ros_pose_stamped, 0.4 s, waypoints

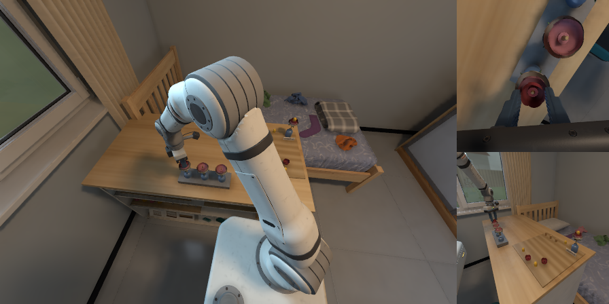R 363 441 154, 0 0 -100, -81 -59 0, 34. Base. Camera -3 163 757, 60 11 -79, 17 -98 0
pose: {position: {x: 0.3630, y: 0.4410, z: 0.1538}, orientation: {x: 0.891, y: -0.454, z: 0.001, w: 0.001}}
gripper: {position: 0.0339}
base: {forward: 0.0000, left: 0.0000, turn_left: 0.000}

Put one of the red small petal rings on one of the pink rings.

pose: {position: {x: 0.3631, y: 0.4411, z: 0.1465}, orientation: {x: 0.891, y: -0.454, z: 0.002, w: 0.000}}
gripper: {position: 0.0449}
